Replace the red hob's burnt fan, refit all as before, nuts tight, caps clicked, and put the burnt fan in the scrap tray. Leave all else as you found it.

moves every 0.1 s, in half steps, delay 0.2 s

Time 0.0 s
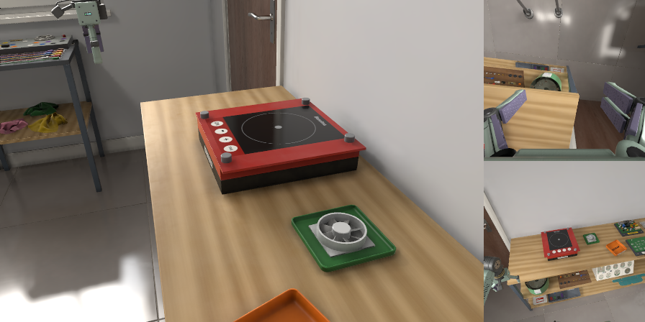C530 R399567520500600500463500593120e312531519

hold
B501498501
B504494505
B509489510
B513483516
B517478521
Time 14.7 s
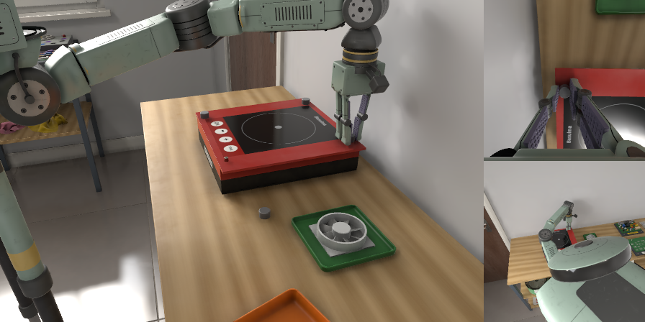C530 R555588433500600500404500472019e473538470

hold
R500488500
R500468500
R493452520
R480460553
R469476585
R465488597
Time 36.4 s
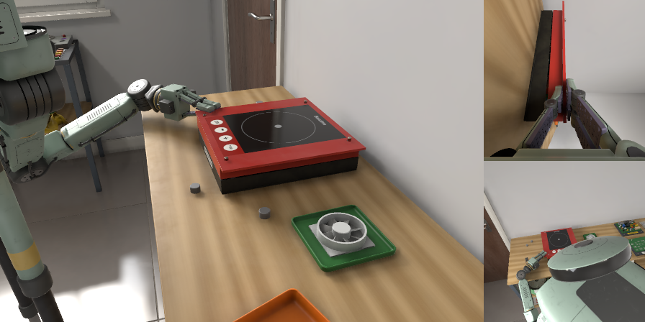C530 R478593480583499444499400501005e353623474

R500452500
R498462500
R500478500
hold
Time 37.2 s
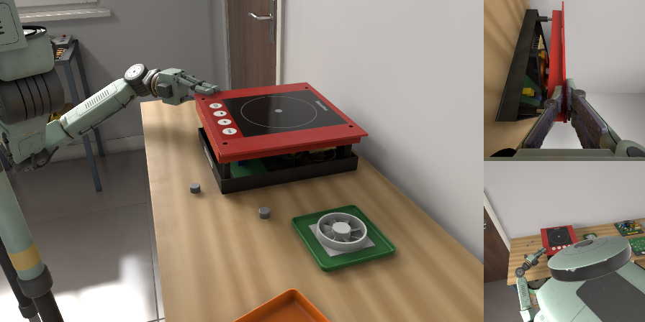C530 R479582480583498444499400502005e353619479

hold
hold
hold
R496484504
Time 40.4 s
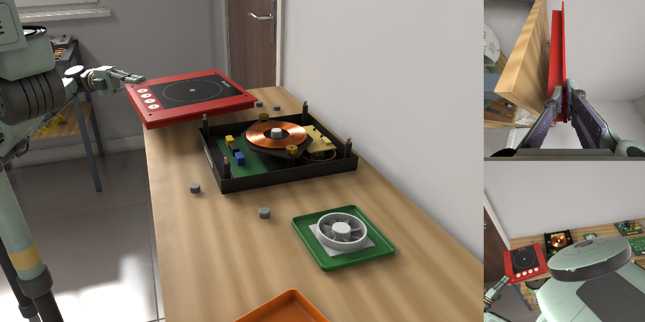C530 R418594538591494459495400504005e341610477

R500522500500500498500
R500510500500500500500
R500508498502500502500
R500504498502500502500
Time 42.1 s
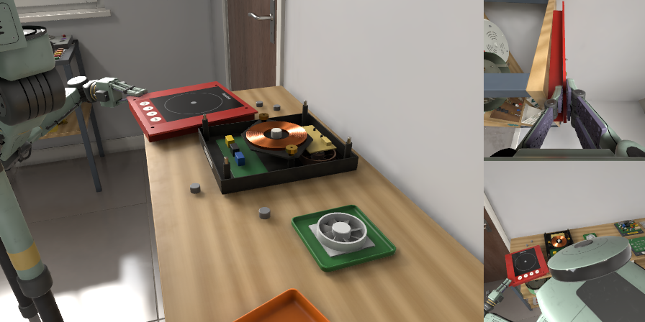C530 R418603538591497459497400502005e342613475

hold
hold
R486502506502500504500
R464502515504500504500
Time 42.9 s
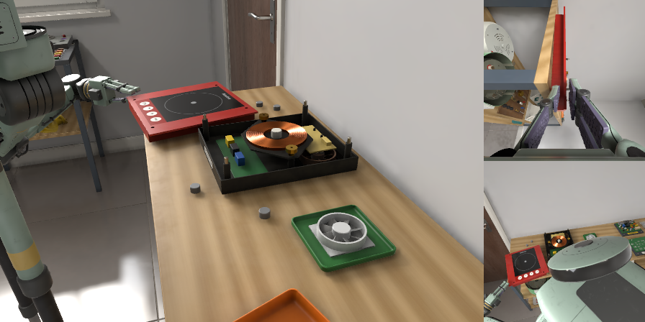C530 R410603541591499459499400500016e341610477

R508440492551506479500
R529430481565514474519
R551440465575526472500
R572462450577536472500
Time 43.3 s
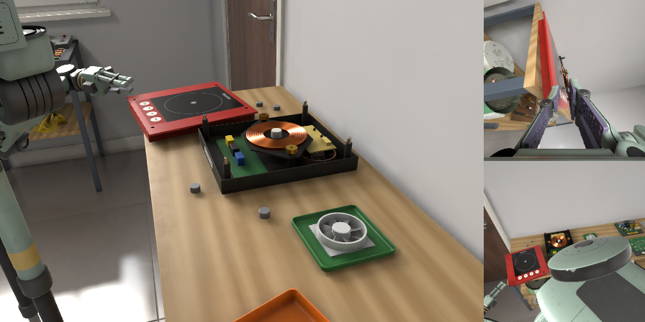C530 R408594542590501456489404475016e341607479

R584480442577544472500e539486543
R584488442575548470500e529468547
R582488444571548470500e521452549
R582488442571550468500e521442551
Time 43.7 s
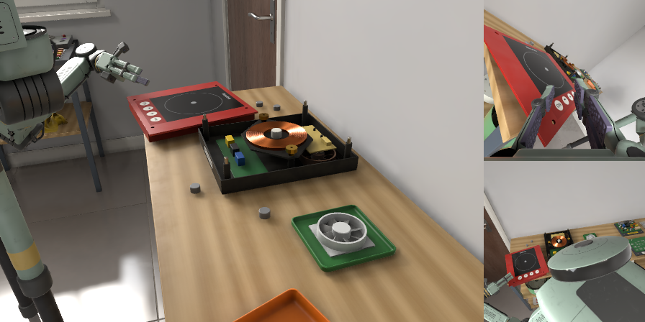C530 R423587532577514437459436436035e347605487

R584490442569552466500e525436551
R584496444567554466500e531432551
R582498444565556466500e543438549
R582500444563558466500e551440548
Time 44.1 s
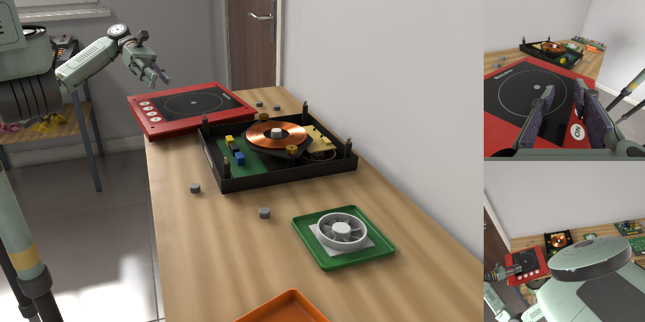C530 R441585520556534424424483437035e352594498

R582502446559560466500e561448544
R582502446557562466500e571448542
R584500444557566466500e573438538
R584502446555568468500e585440535
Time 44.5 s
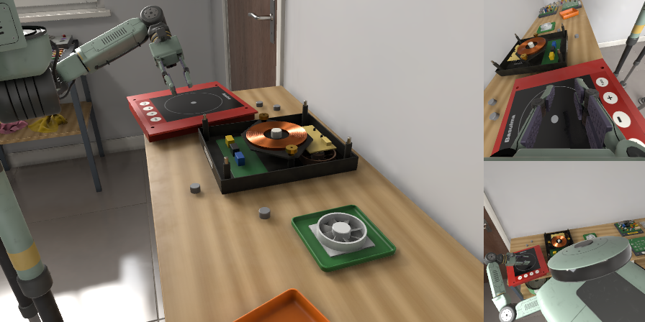C530 R458585508534558426406525477035e363581508

R584502446553570470500e589440529
R584502446551570471500e595432523
R584500446549572473500e600436513
R584500446549576475500e610448507
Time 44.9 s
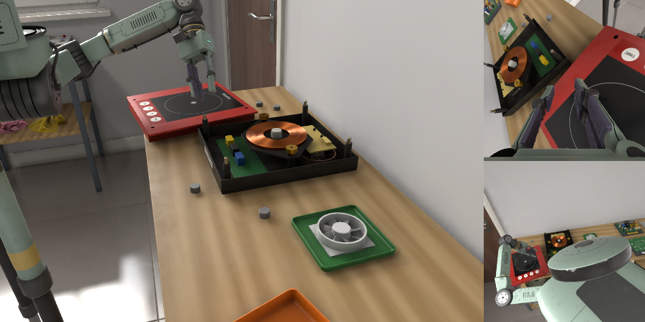C530 R476585497515579441417543537035e381569516

R584500448547576479500e610456497
R584504446547578481500e618456487
R586500449544580485500
R582502450542578487500
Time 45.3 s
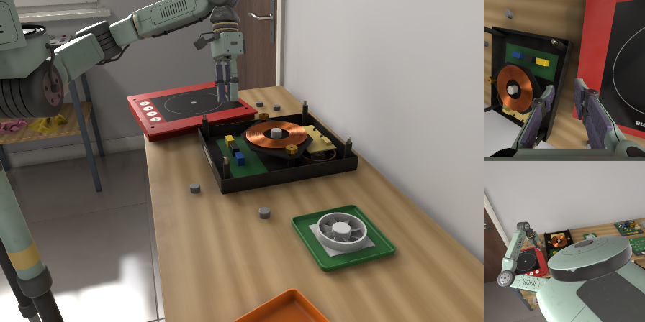C530 R493585486503594467460531586035e403557517

R571506458536572489500
R555516468528564493500
R531518483518544497500
R512510494
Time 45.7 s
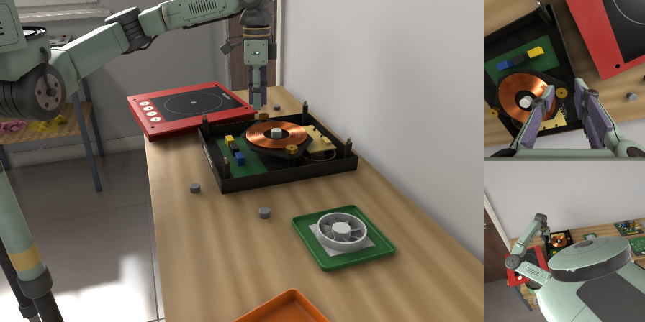C530 R510586476500600495514505599035e426548512

hold
hold
hold
R498512500
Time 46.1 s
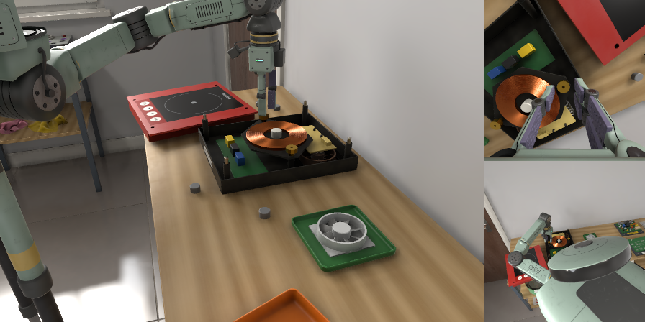C530 R512588475500600500528500596035e431547509

R498522498
R500524498
R500516500500500500480
R500508500
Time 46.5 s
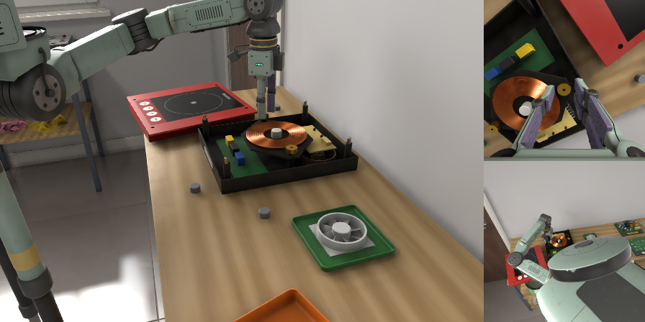C530 R512591474500600500527500596035e431548510

hold
hold
hold
hold
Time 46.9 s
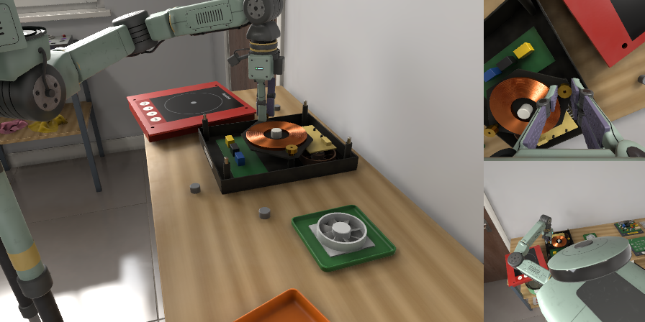C530 R512592474500600500528500596023e431550510

R500500502500500500500
R500500502500500500490
hold
hold
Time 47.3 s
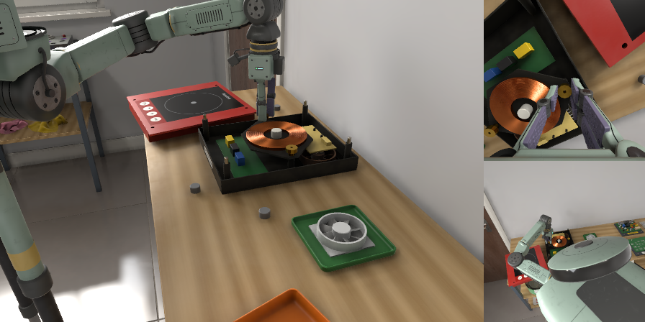C530 R512592474500600500528500596022e431550510

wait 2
R500500502500492500500
R500500502500450500500
R500500502500404500500
R500500502500380500500
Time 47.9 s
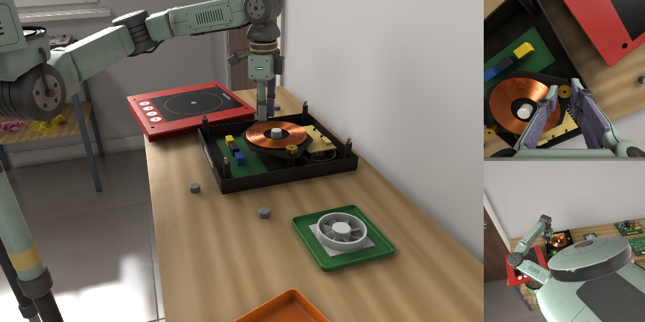C530 R512592474500600500526500597022e431550510

R500500502500376500500
R500500502500376500500
R500498502498372500500
R500498500498376500500
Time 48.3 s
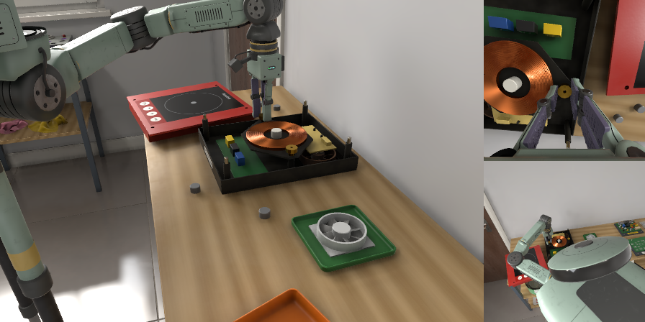C530 R512592474500600500453500588022e430547510

R500498500500374500500
R500498500500376500500
R500498500500374500500e498484498
R500498500500376500500
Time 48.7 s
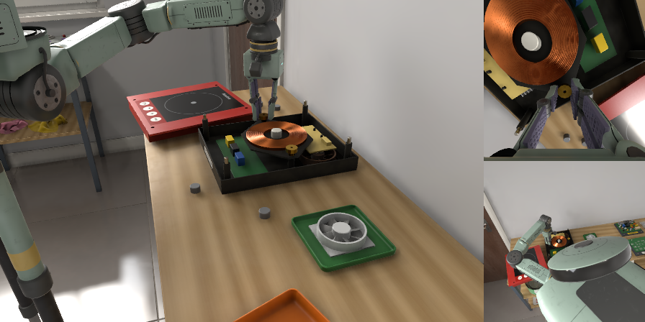C530 R512592475500600500402500518022e429543510

R500498500500374500500
R502498500500374500500
R502498500498376500500
R502498500498374500500
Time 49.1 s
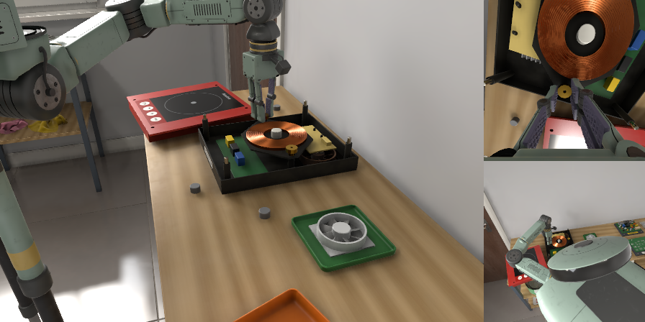C530 R512592475500600500424500434022e429539509

R502498500500374500500
R502498500500374500500
R502498500500378500500
R502498500500376500500
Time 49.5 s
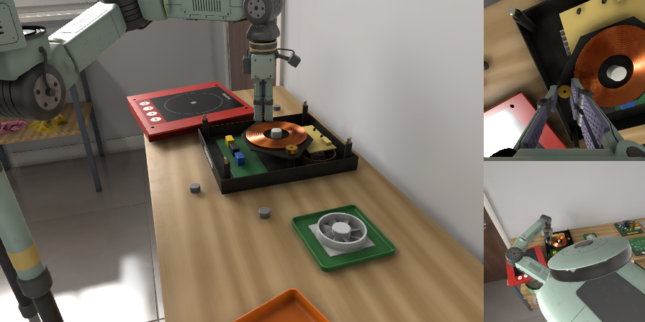C530 R512592475500600500505500400022e428533508

R504498500500376500500e500498500
R504498500500376500500e500506502
R504498500500376500500e500500500
R502498502500374500500e500502500
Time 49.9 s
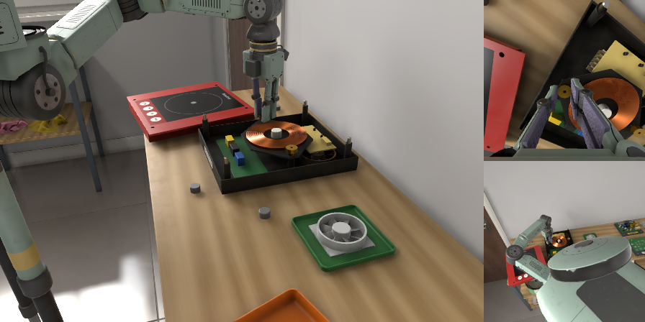C530 R512592474500600500580500441022e427529506

R502498502500378500500
R502498502500378500500e496480494
R502498502500384500500
R502498502500424500500
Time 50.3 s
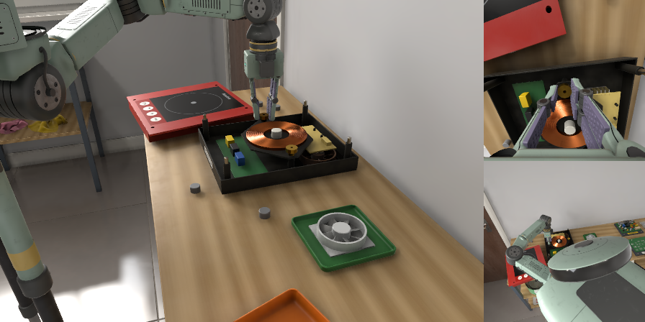C530 R512592474500600499597500525022e427529506

R502498502500470500500
hold
hold
R502498502502550500510
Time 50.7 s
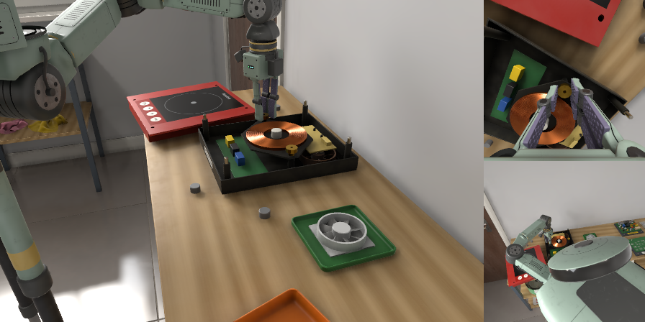C530 R512592474501600499569500573022e427525505

R502498502502600500508
R502498502500624500500
R500500502500624500500
R500502500500624500500
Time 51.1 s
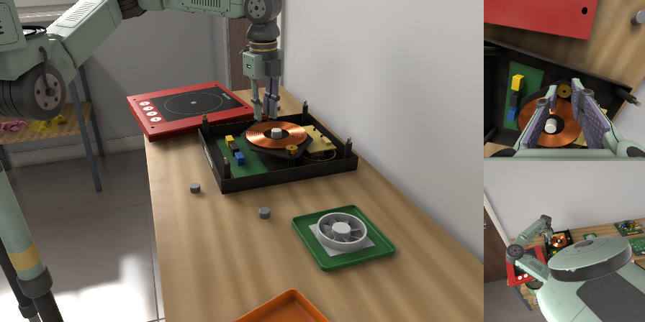C530 R512592474501600500589499546027e427527506

R500502500500626500500e504536510
R500500500500622500500
R500500500502624500500
R500500500502624498500
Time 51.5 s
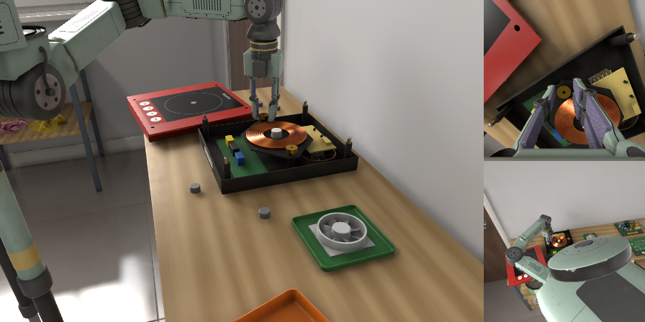C530 R512592475500600499592499460030e428534508

R500502500500626500500
R500500500500624500500
R500500498500622500500
R500500500500622500500
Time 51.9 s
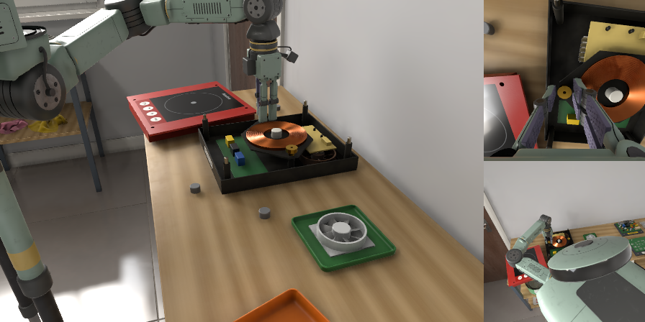C530 R512592475500600500525500403030e429539509

R500500500500624500500
R500500500500624500500e502526504
R500502500500624500500
R500502500500624500500
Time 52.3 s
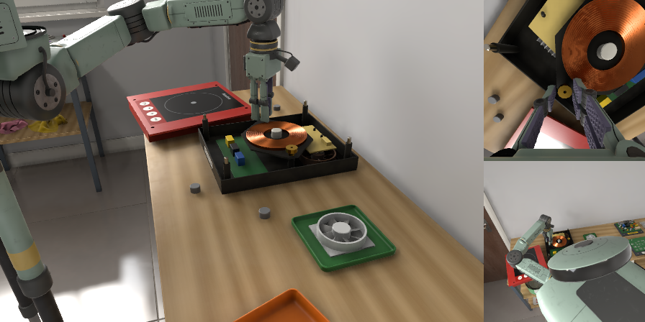C530 R512592475500600500441500419030e429543510

R500500500500624498500
R500500500500622498500e496488500
R500500500502622500500
R500500500502626500500
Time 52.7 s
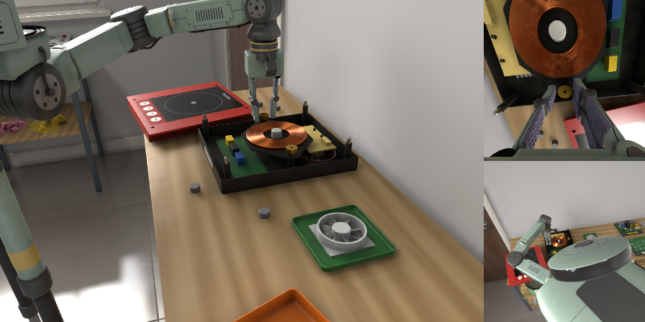C530 R512592475500600499400500496030e430547510

R500500498500626500500
R500500500500622500500
R500500500500622500500
R500500500500626500500
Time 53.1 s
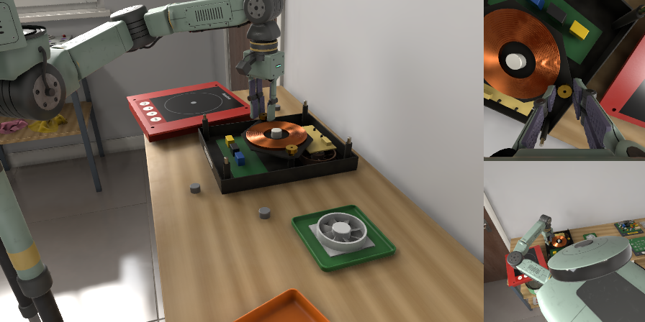C530 R512592475500600500434500575030e430547510

R500502500500606500485
R500500500500524500500
R500500500500436500500e496472498
R500498502500386500500e488450498
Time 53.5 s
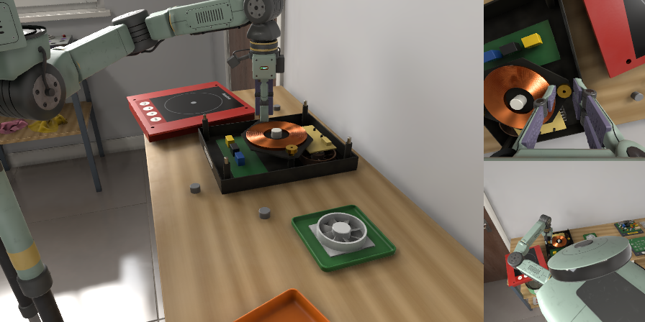C530 R512592474500600500512500599029e431549510

R500498502500376500500
R500498500500376500500
R500498500500374500490
R500498500500374500500
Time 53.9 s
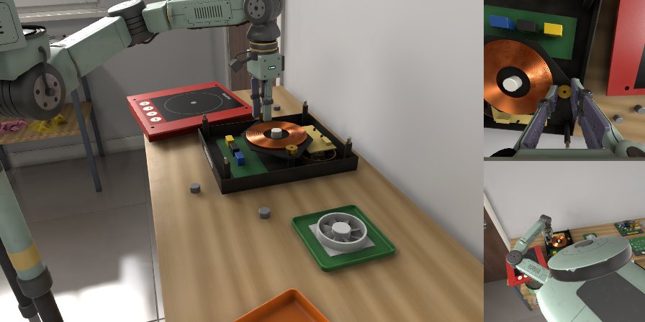C530 R512592474500600500452501588022e429543510

R500498500500374502500
R500498500500376502500
R500498500500374500500e498484496
R500498500500374500500
